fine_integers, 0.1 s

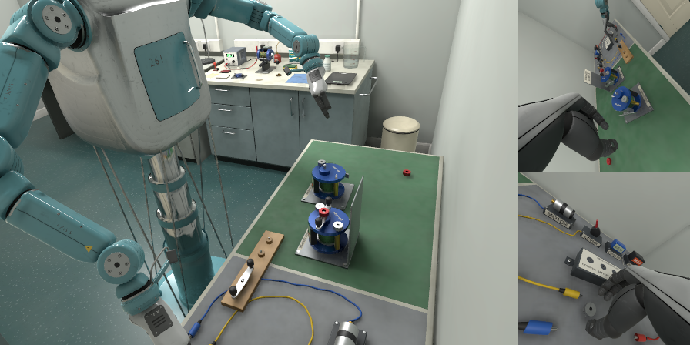R 422 -491 39, 0 0 -100, 90 -43 0, 46, tips 15 16 125, 24 76 126, 6 77 126. L 459 297 210, 31 14 -94, -42 91 0, 11, tips 16 -28 124, 16 -65 125, 6 -43 74. Base. Camera 751 -717 656, -41 74 -53, 90 43 -9
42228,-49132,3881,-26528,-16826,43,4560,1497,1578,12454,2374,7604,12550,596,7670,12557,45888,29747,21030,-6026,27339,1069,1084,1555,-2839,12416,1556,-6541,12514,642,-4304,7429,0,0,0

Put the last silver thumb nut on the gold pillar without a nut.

42277,-48781,2222,-26545,-16830,37,2665,1496,2480,12454,2374,6398,12549,596,6415,12559,45889,29749,21035,-6026,27338,1067,1086,1552,-2793,12416,1528,-6461,12513,635,-4293,7369,-8,2,-3
